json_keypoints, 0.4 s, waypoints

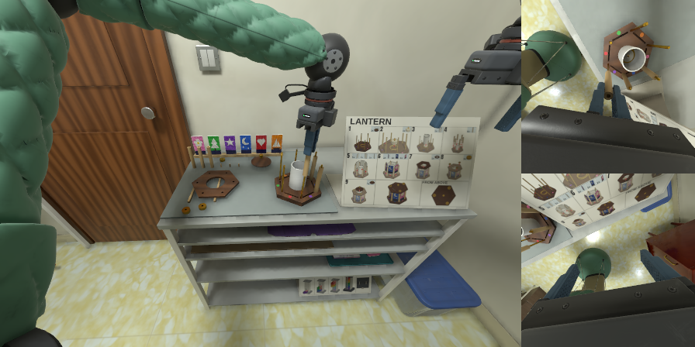R 561 -356 320, 0 0 -100, 0 -100 0, 110. L 595 -53 218, 0 0 -100, 88 -47 0, 14. Base. Camera 146 11 447, 80 13 -59, 16 -99 0
{"right": {"points": [561.5, -355.6, 440.5, 561.2, -290.7, 320.5, 561.1, -420.7, 320.5]}, "left": {"points": [594.3, -52.6, 337.6, 609.6, -60.8, 217.6, 579.5, -44.6, 217.5]}, "base": [0.0, 0.0, 0.000]}

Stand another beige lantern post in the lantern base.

{"right": {"points": [561.3, -355.9, 440.5, 561.0, -290.9, 320.5, 560.9, -420.9, 320.6]}, "left": {"points": [594.8, -53.0, 293.4, 608.3, -60.3, 173.4, 581.8, -46.0, 173.4]}, "base": [0.1, 0.0, 0.000]}
